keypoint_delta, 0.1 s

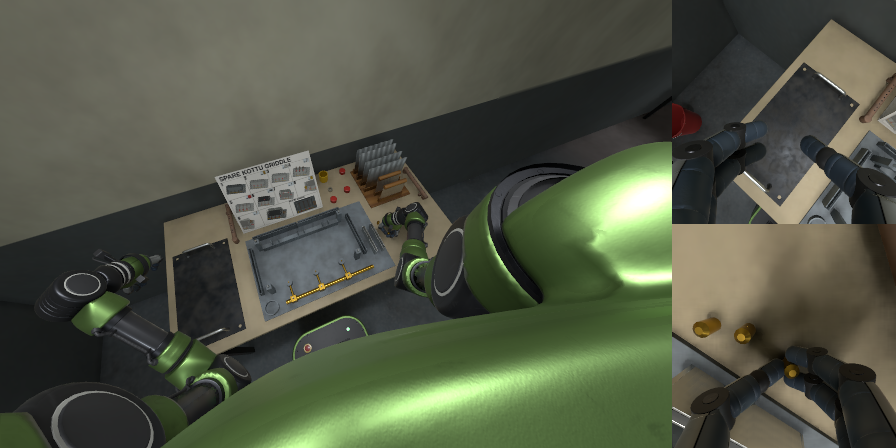R 253 987 489, 0 100 0, 93 0 -38, 0, tips 0 -7 144, 12 10 146, -12 6 145. L -555 647 186, -40 90 18, 53 7 85, 30, tips 0 24 146, 12 -23 147, -12 -23 147. Base. Camera 1003, 0 88 48, 100 0 0

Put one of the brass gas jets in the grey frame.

R486471497499500497500499500t500506497i500491496m500497499 L500500500503500504498499497t500500500i500500499m500500499 B500500500
